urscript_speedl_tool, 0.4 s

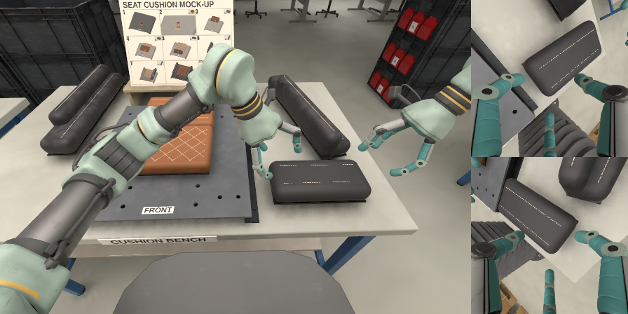R 352 369 367, -47 88 -1, 88 47 2, 90, tips 0 -53 147, 46 27 146, -46 27 147. L 98 371 361, 47 88 1, 88 -47 2, 90, tips 0 53 147, 45 -26 147, -46 -27 147. Base. Head -1 46. Camera 523, 0 72 69, 100 0 0

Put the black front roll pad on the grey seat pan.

speedl(in_tool([0.002, 0.011, 0.011, 0.00, 0.00, 0.00]), a=5) # right
rq_move(93) # right
set_thumb([0.000, 0.000, 0.000]) # right
set_index([0.000, 0.000, 0.000]) # right
set_middle([0.000, 0.000, 0.000]) # right
speedl(in_tool([0.000, -0.007, 0.010, 0.00, 0.00, 0.00]), a=5) # left
rq_move(94) # left
set_thumb([0.000, 0.000, 0.000]) # left
set_index([0.000, 0.000, 0.000]) # left
set_middle([0.000, 0.000, 0.000]) # left
set_base([0.000, 0.000, 0.000])
set_head([0.00, 0.00])
